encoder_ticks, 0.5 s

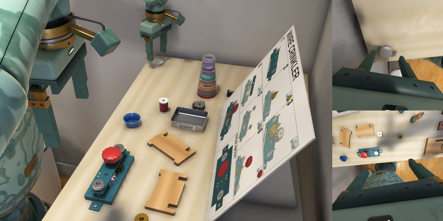R joints 119 33 -73 127 -106 127 -126, 331 -109 296, 0 0 -100, 0 -100 0, 110. L joints 66 100 -75 103 115 -82 0, 340 567 47, -1 0 -100, -46 -89 0, 63. Torso joints 259. Base. Camera 549 -513 622, -13 79 -60, 99 15 -2
3405,2424,1222,3488,842,3494,611,110,2793,3183,1192,3216,3354,1110,2046,63,259,0,0,2048

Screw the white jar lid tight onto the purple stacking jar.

3405,2424,1222,3488,842,3494,612,110,2770,3166,1157,3199,3311,1189,2019,55,259,0,0,2048
